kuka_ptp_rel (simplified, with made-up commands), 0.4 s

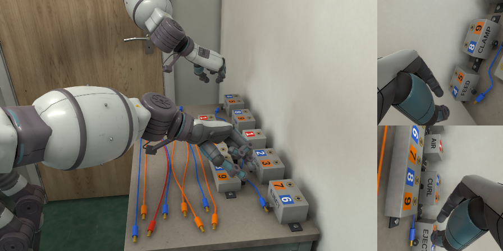R joints 66 66 -73 103 1 -41 21, 776 -441 926, 56 -58 -59, 75 66 7, 8, tips 22 38 153, 23 79 155, 9 55 93. L joints 111 18 -118 92 36 -74 61, 819 35 978, 27 57 -78, -93 37 -5, 9, tips 21 -37 153, 23 -79 155, 8 -54 93. Torso joints 525. Camera 537 -1015 1372, 16 87 -47, 98 -19 -2

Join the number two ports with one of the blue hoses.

R: PTP_REL {A1 0.17, A2 -2.01, A3 -0.87, A4 -5.20, A5 0.13, A6 6.04, A7 -1.58}
L: PTP_REL {A1 -5.80, A2 -4.72, A3 -5.82, A4 -5.57, A5 -13.40, A6 -0.90, A7 -0.88}
L: GRIP(9.1)
